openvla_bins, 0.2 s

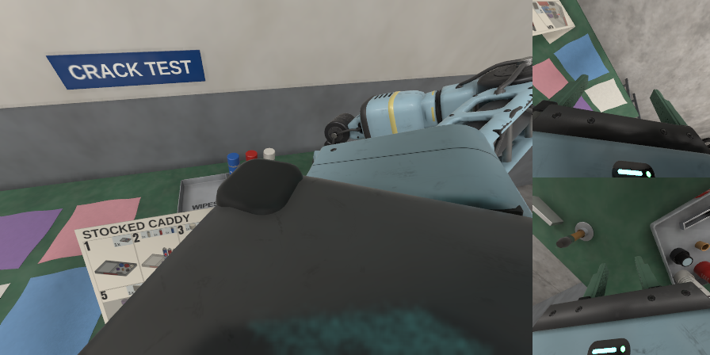R 205 21 691, 0 74 67, -100 -4 4, 47. L -576 201 48, 0 75 66, -45 59 -67, 110. Base. Head -63 41. Camera 646, 0 -75 -66

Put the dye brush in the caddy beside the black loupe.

158 136 111 127 137 136 103 128 128 128 128 128 128 255 128 128 128 128 128
